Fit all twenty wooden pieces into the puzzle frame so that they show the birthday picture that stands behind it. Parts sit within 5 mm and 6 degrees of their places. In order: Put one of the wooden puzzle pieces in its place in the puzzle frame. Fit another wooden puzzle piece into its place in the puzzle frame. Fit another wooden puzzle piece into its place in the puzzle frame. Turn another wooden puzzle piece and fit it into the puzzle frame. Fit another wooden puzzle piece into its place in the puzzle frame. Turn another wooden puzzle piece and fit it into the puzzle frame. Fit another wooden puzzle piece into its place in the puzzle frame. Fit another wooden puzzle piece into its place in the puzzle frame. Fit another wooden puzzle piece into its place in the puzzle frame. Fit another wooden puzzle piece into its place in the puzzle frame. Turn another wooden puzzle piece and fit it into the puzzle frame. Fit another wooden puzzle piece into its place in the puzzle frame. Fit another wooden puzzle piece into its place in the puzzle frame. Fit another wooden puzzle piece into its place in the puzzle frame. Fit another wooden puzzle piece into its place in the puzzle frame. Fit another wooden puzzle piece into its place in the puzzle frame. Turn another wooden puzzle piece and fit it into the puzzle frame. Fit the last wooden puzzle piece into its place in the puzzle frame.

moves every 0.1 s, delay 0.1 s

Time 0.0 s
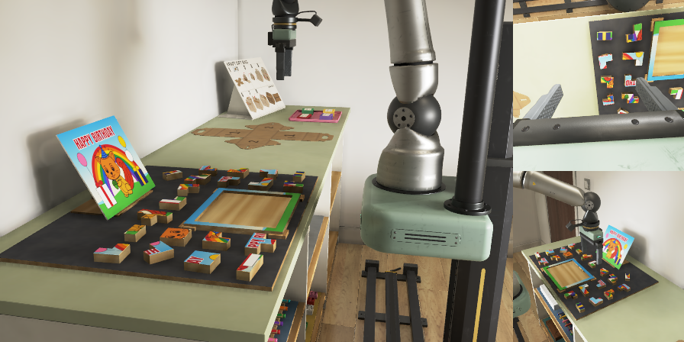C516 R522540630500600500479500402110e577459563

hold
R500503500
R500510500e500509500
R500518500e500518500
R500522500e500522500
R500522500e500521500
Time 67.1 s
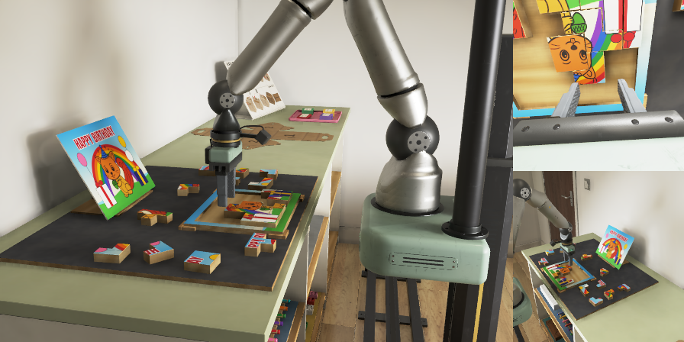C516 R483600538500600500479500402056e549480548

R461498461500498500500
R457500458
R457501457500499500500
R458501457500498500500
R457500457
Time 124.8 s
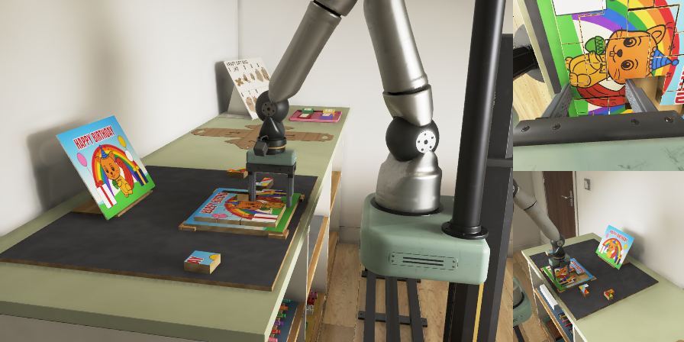C516 R511608555500600500402500522077e562475544

hold
hold
R500499500
R500494500
R500489499
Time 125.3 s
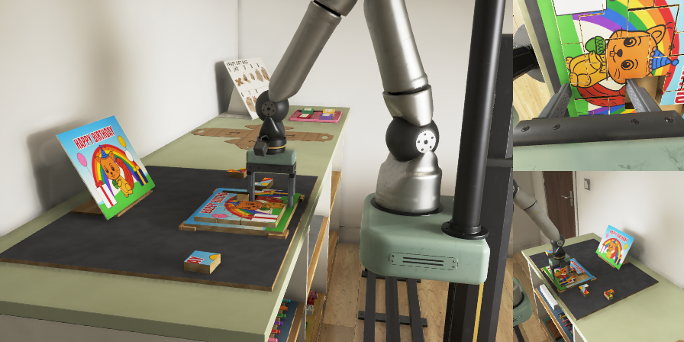C516 R511607555500600500402500522082e563474545

R498485494
R494484487
R488487475
R483493462500501500481
R479497452
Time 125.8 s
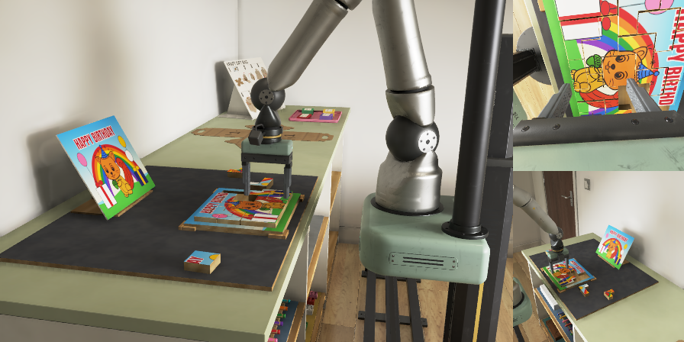C516 R507600544500600500403500523063e567473543

R477499446500502500500
R476500444
R476500444500502500500
R476500444
R476500443499501500500
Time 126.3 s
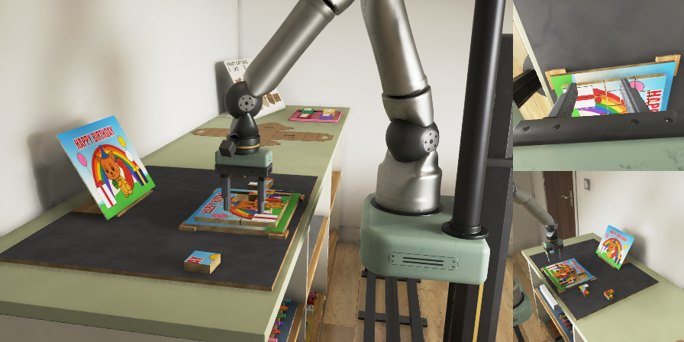C516 R494600514500600501403500526063e557479529

R475501444499502500500
R476502445
R478504447500501500500
R480505453500502501500
R484506464
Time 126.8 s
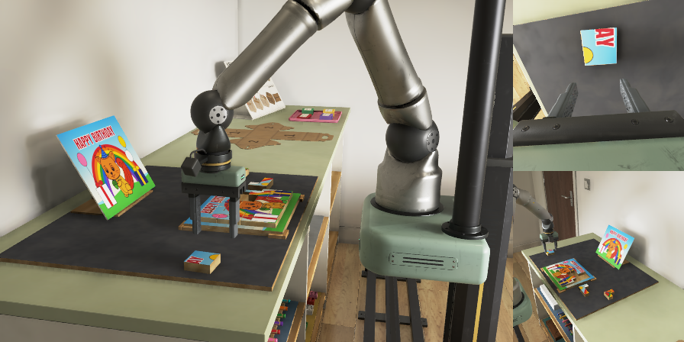C516 R481601484500600501404500529063e547489514

R489506475
R494505488
R498504496
hold
R500501500
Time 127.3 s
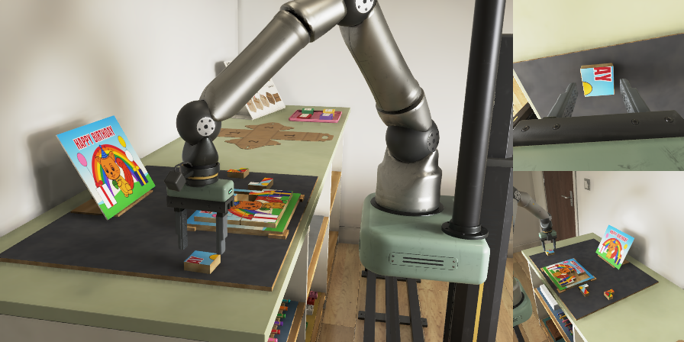C516 R478604477500600500404500529063e544492509

hold
hold
R500506500
R501512500
R501514501
R500511501500501500500
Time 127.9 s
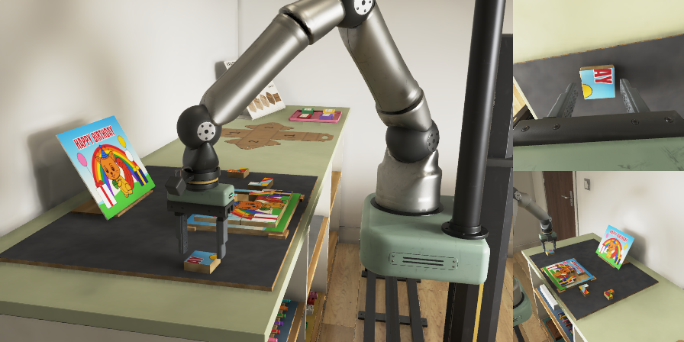C516 R478607477500600500404500529063e543494508

R500507500
hold
R500500500
R500500500500500500478
hold
